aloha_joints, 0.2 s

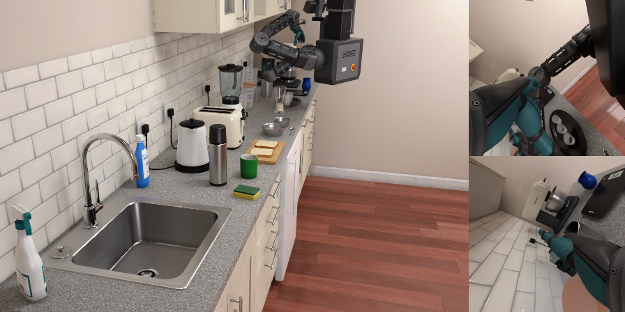R joints 87 -8 -114 74 -163 102 40, 648 75 1124, 98 19 6, 20 -94 -27, 0, tips 67 95 80, 22 48 63, 5 47 58, -12 46 57. L joints 117 53 -65 132 124 -75 19, 260 64 1346, 0 -1 -100, -32 95 0, 96, tips 15 37 106, 21 -129 107, 4 -131 108, -12 -131 105. Torso joints 417. Base. Camera -1706 2607 1733, 67 -66 -35, -70 -71 0
[2.034, 0.927, -1.127, 2.305, 2.160, -1.307, 0.336, 1.00, 0.015, 0.037, 0.106, 0.021, -0.129, 0.107, 0.004, -0.131, 0.108, -0.012, -0.131, 0.105, 1.525, -0.137, -1.986, 1.287, -2.851, 1.775, 0.696, 0.00, 0.067, 0.095, 0.080, 0.022, 0.048, 0.063, 0.005, 0.047, 0.058, -0.012, 0.046, 0.057, 0.417, 0.000, 0.000, 0.000]

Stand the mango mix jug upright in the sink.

[2.035, 0.927, -1.127, 2.303, 2.160, -1.309, 0.335, 0.99, 0.015, 0.037, 0.106, 0.021, -0.129, 0.107, 0.004, -0.131, 0.108, -0.012, -0.131, 0.105, 1.571, -0.109, -1.917, 1.334, -2.850, 1.805, 0.638, 0.00, 0.064, 0.096, 0.080, 0.023, 0.049, 0.059, 0.005, 0.048, 0.055, -0.013, 0.047, 0.055, 0.416, 0.000, 0.000, 0.000]
